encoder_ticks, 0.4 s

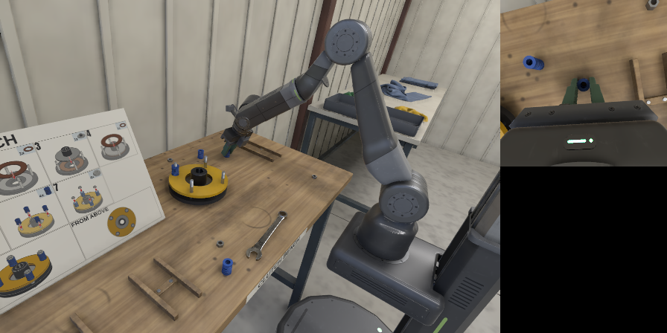R joints -9 43 87 -15 27 -152, 669 7 22, 42 -5 -91, -12 -99 0, 21. Torso joints 411. Base. Camera 71 816 536, 45 -75 -49, -81 -57 13
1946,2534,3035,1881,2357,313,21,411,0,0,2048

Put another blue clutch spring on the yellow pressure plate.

1934,2493,3020,1906,2414,285,0,411,0,0,2048
